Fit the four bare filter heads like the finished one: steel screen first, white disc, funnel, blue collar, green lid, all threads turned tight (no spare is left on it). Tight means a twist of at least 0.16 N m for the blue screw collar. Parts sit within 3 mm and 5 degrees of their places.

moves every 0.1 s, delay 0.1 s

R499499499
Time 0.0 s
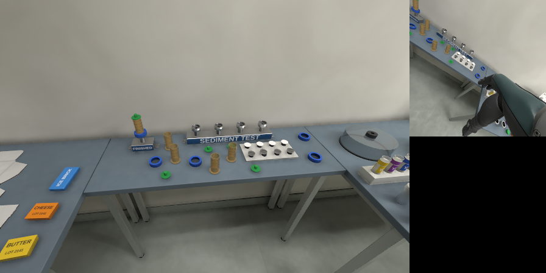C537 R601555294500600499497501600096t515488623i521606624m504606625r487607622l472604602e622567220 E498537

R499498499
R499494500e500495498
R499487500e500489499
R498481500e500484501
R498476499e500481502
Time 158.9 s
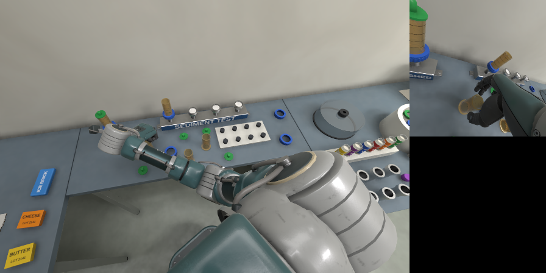C558 R439658341499600500533500594047t515515625i524577626m506575626r490540566l479539559e507628288 E462558

R500500499t500504500i500495500m500494500
Rt500504500i500494500m500494500
Rt500505500i500494500m500494500
Rt500505500i500494500m500494500
Rt500505500i500494500m500494500
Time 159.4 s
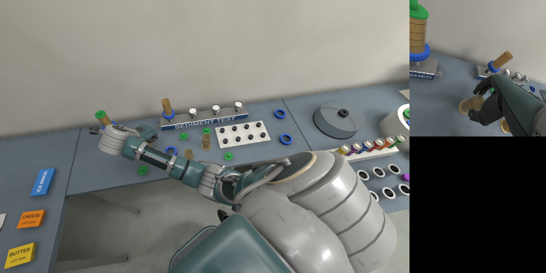C558 R439658341499600500533500594032t515520625i524568626m506567626r490540566l479539559e508628289 E462558

Rt500500499i500494500m500499499
R500499499i500494500
R500495499
R501488499t501510499i500498499m500495499r500500499
R503476501t501517498i499496498m500492498r500500497l500500497
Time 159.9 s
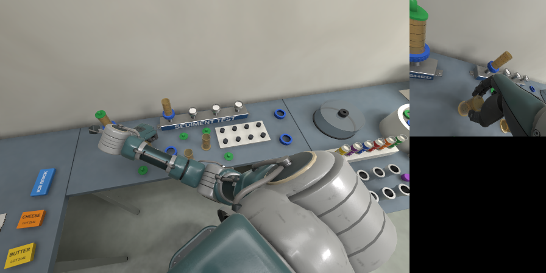C558 R440656341499600500533500594030t515519624i524563626m506566625r490540566l479539559e507628289 E462558

R507467505500499499500t501515498m500493498l501500497
R516463514500498499500t501514497i499494498m500492497r500500497
R525464522500497500500r500500497l501501498
R532468528500497500500m499491497l501501498
R534473530500496500500t501514497r500500497l500500498e524493523
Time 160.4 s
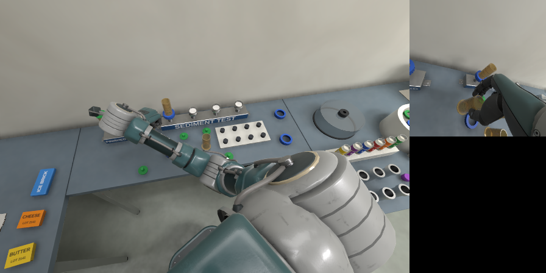C558 R450639350500600500530500595028t515521624i524563625m506566626r490540561l479540555e512625297 E462558

R535478531501496500500t501515497r500500497l500500498e527492523
R537481532501496500500i499494498l500500498
R538485533500496500500r500501497l500501498
R538487533500496500500t500516497m500491496
R538489534501496499500t500517496i499494498m500490496l500501499
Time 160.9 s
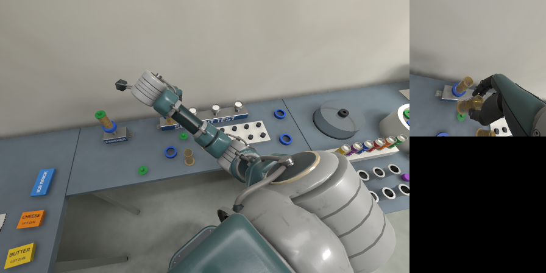C558 R469629368500600500523501597027t515521624i524562625m506565626r490541557l479541552e526621306 E462558

R537491534501496499500t500518496i499493498r500501499l500501499
R536494532501496500500t501519496m500490496e528490512
R532497528501497500500r499501499e526491509
R524501520r499502499
R515504512500499500500m500489496
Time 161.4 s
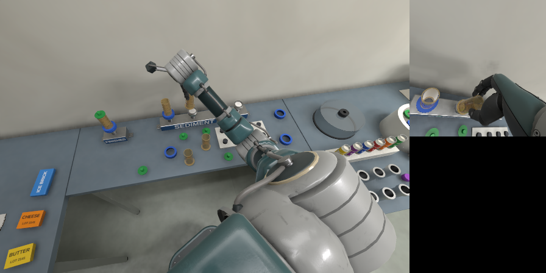C558 R486627384500600500517499599027t515522624i524562625m506565625r490542556l478542551e538617311 E462558

R506504505
hold
R500499499
hold
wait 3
R496504497500500497500
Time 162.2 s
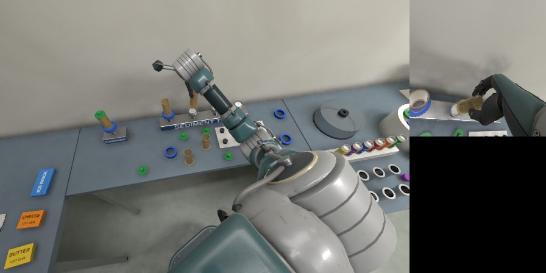C558 R488628385500600500516500599027t515522624i524562625m506565626r490543556l478542551e540617311 E462558

R493508496500500495500
R491512495500500494500
R492513496500500495500
R495512497
R499509498
